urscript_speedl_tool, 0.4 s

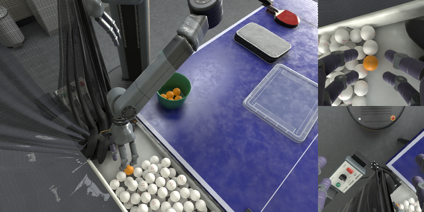R -247 545 681, 0 100 0, 100 0 -6, 151, tips 22 -87 176, 22 87 176, -22 87 176, -22 -87 176. L -126 797 247, -1 85 -53, -55 44 71, 45, tips 22 32 176, 22 -32 176, -22 -32 176, -22 32 176. Camera 823, 2 84 54, 100 -3 0

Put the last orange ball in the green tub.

speedl(in_tool([0.000, 0.000, 0.000, 0.00, 0.00, 0.00]), a=5) # right
rq_move(0) # right
set_thumb([0.000, 0.000, 0.000]) # right
set_index([0.000, 0.000, 0.000]) # right
set_middle([0.000, 0.000, 0.000]) # right
set_ring([0.000, 0.000, 0.000]) # right
speedl(in_tool([0.001, 0.000, 0.100, 0.00, 0.00, 0.00]), a=5) # left
rq_move(180) # left
set_thumb([0.000, 0.000, 0.000]) # left
set_index([0.000, 0.000, 0.000]) # left
set_middle([0.000, 0.000, 0.000]) # left
set_ring([0.000, 0.000, 0.000]) # left
